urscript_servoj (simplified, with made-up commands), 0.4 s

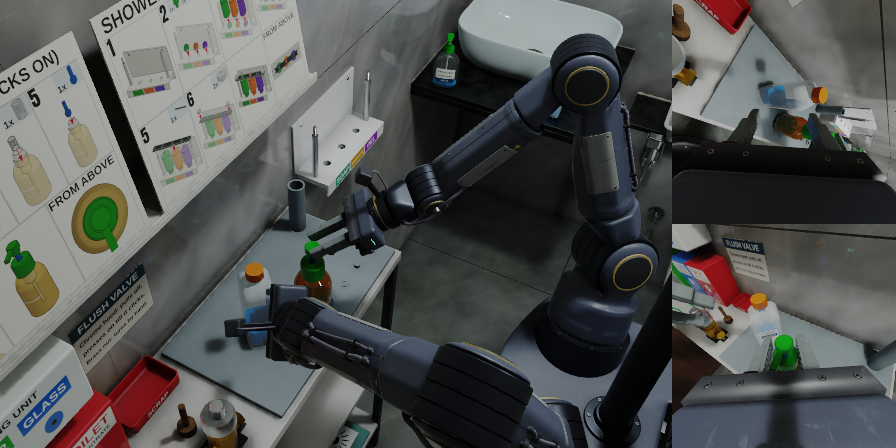R joints -37 30 -24 119 144 21 18, 534 -9 201, 71 50 -51, 57 -82 -1, 33. L joints 32 18 35 115 -3 15 -154, 516 167 197, 58 -41 -71, 31 -69 65, 70. Torso joints 542. Base. Camera 101 729 1098, 33 -63 -70, -88 -48 1
right: servoj([-0.6507, 0.5180, -0.4127, 2.0710, 2.5203, 0.3647, 0.3065])
right: rq_move(178)
left: servoj([0.5639, 0.3081, 0.6108, 2.0103, -0.0505, 0.2552, -2.6815])
left: rq_move(94)
set_torso([0.542])
set_base([0.000, 0.000, 0.0000])

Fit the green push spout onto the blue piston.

right: servoj([-0.5663, 0.3523, -0.2922, 2.0824, 2.3190, 0.1940, 0.3847])
right: rq_move(92)
left: servoj([0.6093, 0.2691, 0.6557, 2.0405, -0.0202, 0.2633, -2.7010])
set_base([0.000, 0.000, -0.0001])
